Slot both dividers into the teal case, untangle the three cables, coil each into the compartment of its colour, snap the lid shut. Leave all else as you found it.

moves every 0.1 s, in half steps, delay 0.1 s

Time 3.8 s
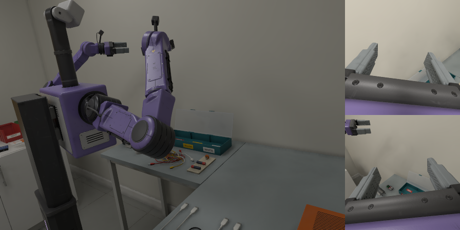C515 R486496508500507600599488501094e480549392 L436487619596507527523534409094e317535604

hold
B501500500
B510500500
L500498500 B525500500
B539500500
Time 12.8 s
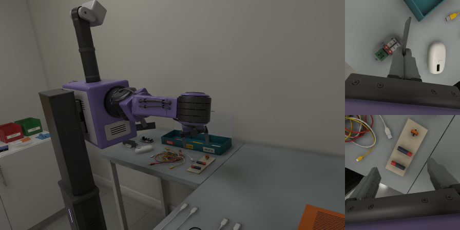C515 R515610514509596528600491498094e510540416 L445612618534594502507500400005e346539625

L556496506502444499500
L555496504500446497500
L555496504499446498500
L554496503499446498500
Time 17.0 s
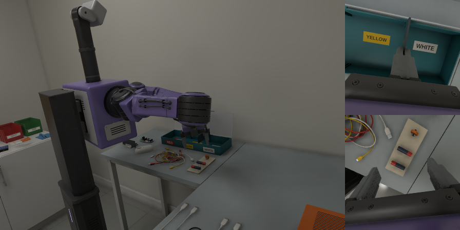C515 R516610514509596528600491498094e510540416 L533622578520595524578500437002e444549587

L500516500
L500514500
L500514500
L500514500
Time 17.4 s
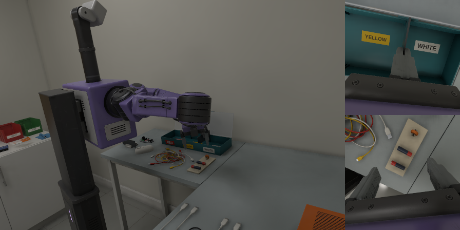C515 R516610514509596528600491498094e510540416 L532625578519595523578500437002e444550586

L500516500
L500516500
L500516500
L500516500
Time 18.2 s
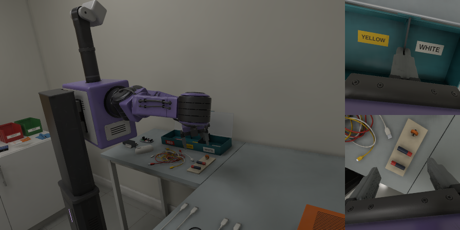C515 R516610514509596528600491498094e510540416 L533630578519595524578500437002e444553584

L500516500
L500516500
L500514500
hold
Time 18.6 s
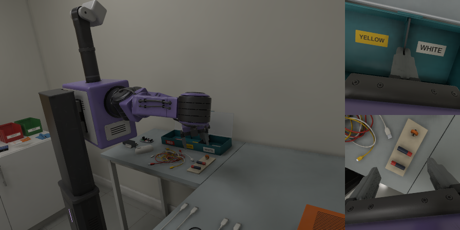C515 R516610514509596528600491498094e510540416 L533632578519595524578500437002e444555583

hold
hold
L497478500500500500517
L496450498
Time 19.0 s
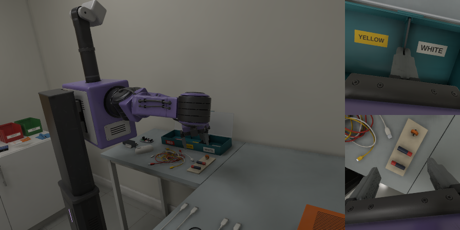C515 R515610514509596528600491498094e510540416 L533633578519595524578500437002e444555583

L489414491
L477394482500500500521
L454396481498508501500
L432412488498518504500
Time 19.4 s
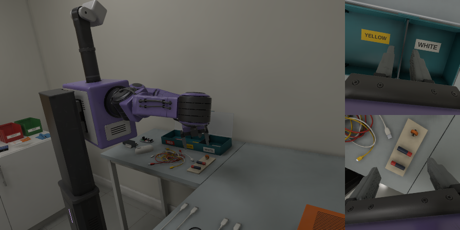C515 R516610514509596528600492498094e510540416 L531623577520595524578500437040e443549588

L405440505497532507500
L386466521496542508500
L373484533496548508500
L368496536496552508500
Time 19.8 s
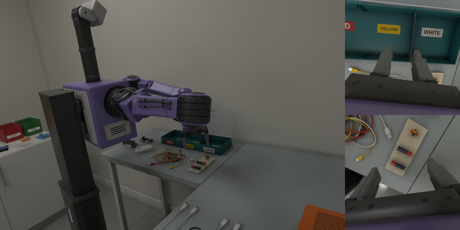C515 R516610514509596528600492498094e510540416 L519612577521596520569501427040e435539602

L365500539495554506500
L365502539495554506500
L365500539495554506500
L364502537495554504500
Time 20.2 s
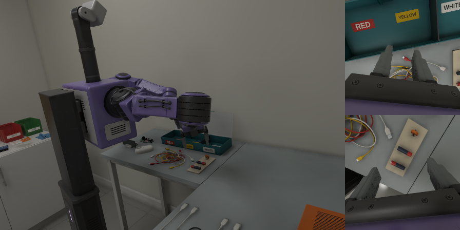C515 R516610514509596528600492498094e510540416 L499611583522597512546501411040e418535619

L363502540497554502500
L365502539497554502500
L365500539496554501500
L365500539497554500500
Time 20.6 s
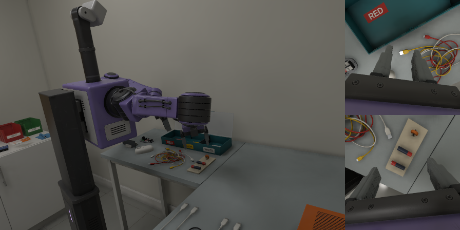C515 R516610514509596528600492498094e510540416 L479611589523597504519499402040e397533629

L365502539496554498500
L366502540498556497500
L367502542498556497500
L370502542496554495500
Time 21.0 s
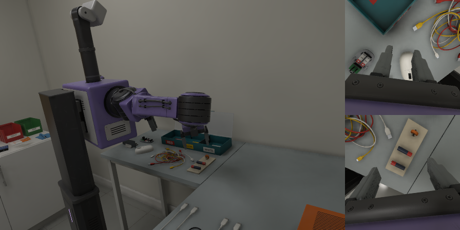C515 R516610514509596528600492498094e510540416 L458611596524597496490498400040e372534632

L370502542498554494500
L369502541497554492500
L367502538499554491500
L366502533497554490500e349558384
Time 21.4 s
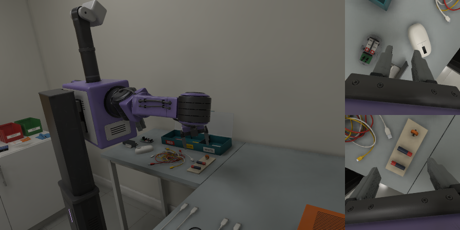C515 R516610514509596528600492498094e510540416 L438611603525596488463498407040e344540624

L375500529499548491500
L392500524497542492500
L424500518499528496500
hold
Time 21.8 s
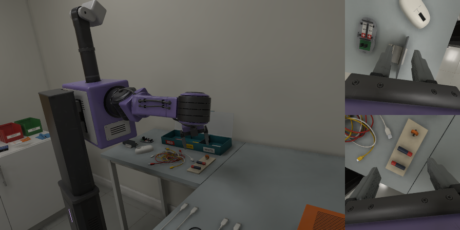C515 R515610514509596528600491498094e510540416 L419611608527594480440500420040e322548607

hold
hold
hold
hold
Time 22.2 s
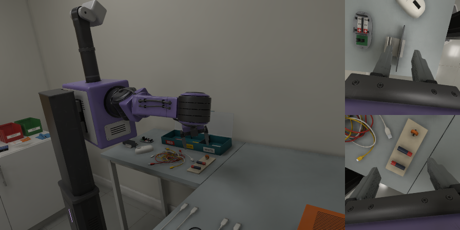C515 R516610514509596528600491498094e510540416 L414611609526594478434500425040e319549602

L500520500500502500479
L500542500
L502568499498502501500
L503582500
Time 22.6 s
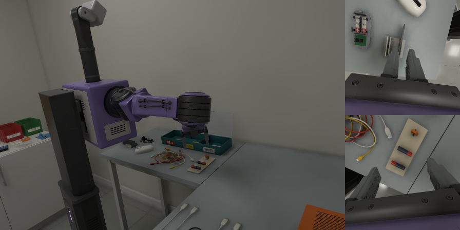C515 R515610514509596528600491498094e510540416 L414615609526594477434500425019e319548603

L503584500
L502576499
L499566498
L499556498
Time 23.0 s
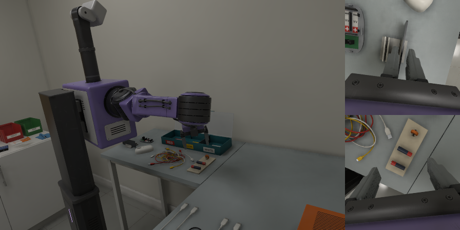C515 R516610514509596528600491498094e510540416 L415627609525594477434499425019e322548607

L499538498
L500522500
hold
hold
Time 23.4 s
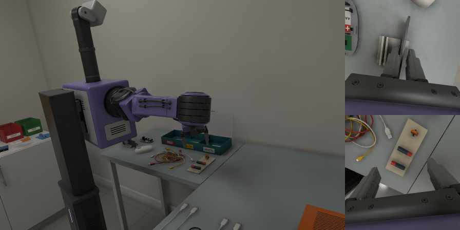C515 R516610514509596528600491498094e510540416 L414633609525594477434499425019e325547610

hold
L500500500500500500481
hold
hold
